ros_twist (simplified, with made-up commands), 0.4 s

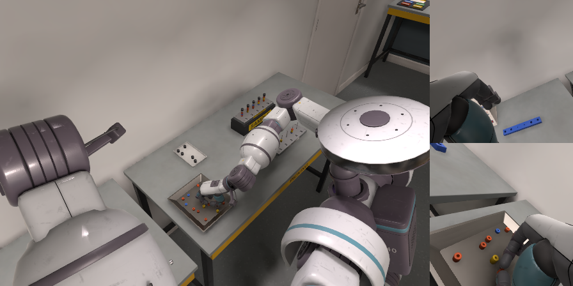R 566 4 12, 9 2 -100, 97 23 9, 0, tips 24 45 133, 27 71 135, 9 54 87. L 502 515 675, 0 0 -100, -100 0 0, 119, tips 21 14 152, 30 -130 154, 6 -130 154. Base. Camera 100 610 1130, 41 -59 -70, -83 -56 -2

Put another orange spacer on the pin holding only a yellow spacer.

right_twist: {linear: {x: 0.015, y: -0.094, z: 0.056}, angular: {x: 0.00, y: -0.01, z: -0.07}}
right_gripper: {position: 0.000}
right_thumb: {thumb_x: 0.000, thumb_y: 0.000, thumb_z: 0.000}
right_index: {index_x: 0.000, index_y: -0.002, index_z: -0.001}
right_middle: {middle_x: 0.000, middle_y: 0.000, middle_z: 0.000}
left_twist: {linear: {x: 0.000, y: 0.000, z: 0.000}, angular: {x: 0.00, y: 0.00, z: 0.00}}
left_gripper: {position: 0.119}
left_thumb: {thumb_x: 0.000, thumb_y: 0.000, thumb_z: 0.000}
left_index: {index_x: 0.000, index_y: 0.000, index_z: 0.000}
left_middle: {middle_x: 0.000, middle_y: 0.000, middle_z: 0.000}
cmd_vel: {linear: {x: 0.000, y: 0.000}, angular: {z: 0.000}}
